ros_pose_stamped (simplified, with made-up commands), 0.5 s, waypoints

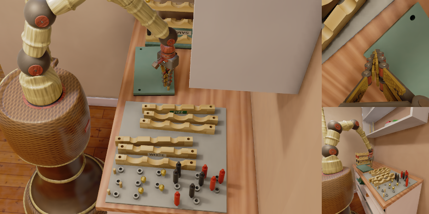R 522 274 72, 0 0 -100, -87 50 0, 0. Base. Camera 780 -1079 1484, -14 64 -76, 98 21 -1
pose: {position: {x: 0.5222, y: 0.2736, z: 0.0719}, orientation: {x: -0.502, y: 0.865, z: -0.001, w: 0.002}}
gripper: {position: 0.0000}
base: {forward: 0.0000, left: 0.0000, turn_left: 0.000}

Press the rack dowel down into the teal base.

pose: {position: {x: 0.5177, y: 0.2714, z: 0.0526}, orientation: {x: -0.503, y: 0.865, z: 0.000, w: -0.003}}
base: {forward: 0.0000, left: 0.0002, turn_left: 0.000}
